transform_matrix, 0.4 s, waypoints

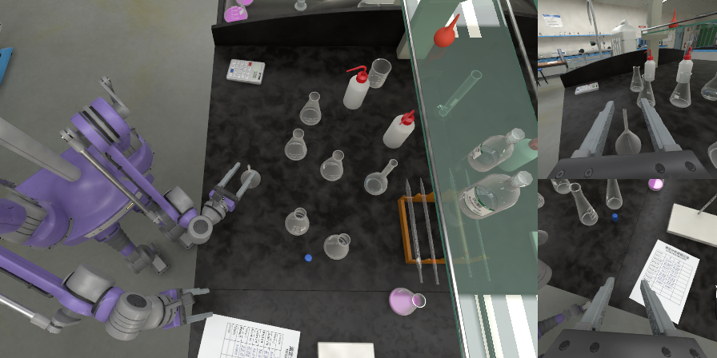R 513 68 216, 26 43 -86, 85 -53 0, 48. L 291 409 160, -25 95 -18, 97 26 2, 48. Camera 640 178 1158, -26 25 -93, 70 72 0
right matrix: 0.455 0.850 0.264 0.513 0.734 -0.526 0.429 0.068 0.503 -0.002 -0.864 0.216; gripper: 0.048
left matrix: -0.065 0.966 -0.250 0.291 0.171 0.258 0.951 0.409 0.983 0.020 -0.182 0.160; gripper: 0.048

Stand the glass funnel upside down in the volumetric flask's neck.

right matrix: 0.455 0.851 0.264 0.513 0.734 -0.526 0.430 0.069 0.504 -0.002 -0.864 0.216
left matrix: -0.060 0.950 -0.307 0.287 0.178 0.313 0.933 0.402 0.982 0.001 -0.188 0.154
